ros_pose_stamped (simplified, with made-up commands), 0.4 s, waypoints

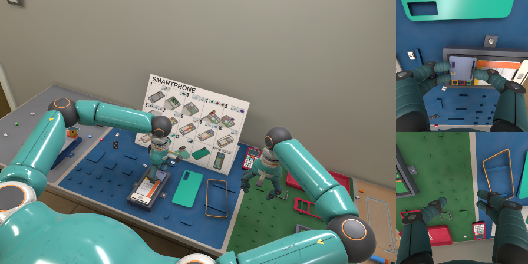R 498 -307 129, 1 2 -100, 11 99 2, 56, tips 0 -37 145, 12 36 147, -12 36 147. L 499 53 37, -1 2 -100, -100 1 1, 36, tips 0 27 129, 12 -26 130, -12 -26 130. Base. Camera -161 -262 881, 73 20 -65, 34 -94 9
right_pose: {position: {x: 0.4978, y: -0.3065, z: 0.1286}, orientation: {x: 0.054, y: 0.999, z: 0.009, w: 0.005}}
right_gripper: {position: 0.0557}
right_thumb: {thumb_x: 0.0000, thumb_y: -0.0371, thumb_z: 0.1452}
right_index: {index_x: 0.0115, index_y: 0.0357, index_z: 0.1467}
right_middle: {middle_x: -0.0115, middle_y: 0.0357, middle_z: 0.1467}
left_pose: {position: {x: 0.4990, y: 0.0527, z: 0.0366}, orientation: {x: -0.704, y: 0.710, z: 0.013, w: 0.003}}
left_gripper: {position: 0.0361}
left_thumb: {thumb_x: 0.0000, thumb_y: 0.0270, thumb_z: 0.1290}
left_index: {index_x: 0.0115, index_y: -0.0264, index_z: 0.1303}
left_middle: {middle_x: -0.0115, middle_y: -0.0261, middle_z: 0.1304}
base: {forward: 0.0000, left: 0.0000, turn_left: 0.000}

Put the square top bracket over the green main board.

right_gripper: {position: 0.0561}
right_thumb: {thumb_x: 0.0000, thumb_y: -0.0376, thumb_z: 0.1453}
right_index: {index_x: 0.0115, index_y: 0.0361, index_z: 0.1468}
right_middle: {middle_x: -0.0115, middle_y: 0.0360, middle_z: 0.1468}
left_pose: {position: {x: 0.4989, y: 0.0521, z: 0.0338}, orientation: {x: -0.704, y: 0.710, z: 0.013, w: 0.003}}
left_gripper: {position: 0.0284}
left_thumb: {thumb_x: 0.0000, thumb_y: 0.0233, thumb_z: 0.1294}
left_index: {index_x: 0.0115, index_y: -0.0212, index_z: 0.1308}
left_middle: {middle_x: -0.0115, middle_y: -0.0208, middle_z: 0.1309}
base: {forward: -0.0001, left: -0.0001, turn_left: 0.000}
